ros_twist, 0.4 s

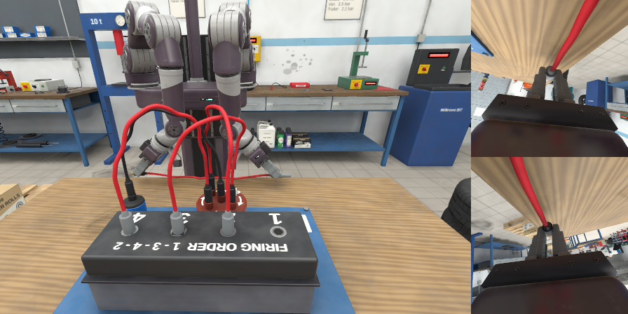R 280 -171 50, 1 -68 -73, 99 -7 8, 16. L 290 317 47, 0 68 -74, -99 -8 -7, 19. Base. Camera 1003 199 425, -91 -3 -41, -3 100 -1

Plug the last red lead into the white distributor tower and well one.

right_twist: {linear: {x: 0.058, y: 0.016, z: 0.058}, angular: {x: 0.22, y: -0.52, z: -0.32}}
right_gripper: {position: 0.000}
left_twist: {linear: {x: 0.120, y: 0.008, z: 0.048}, angular: {x: -0.28, y: -0.45, z: 0.40}}
left_gripper: {position: 0.000}
cmd_vel: {linear: {x: 0.000, y: 0.000}, angular: {z: 0.000}}
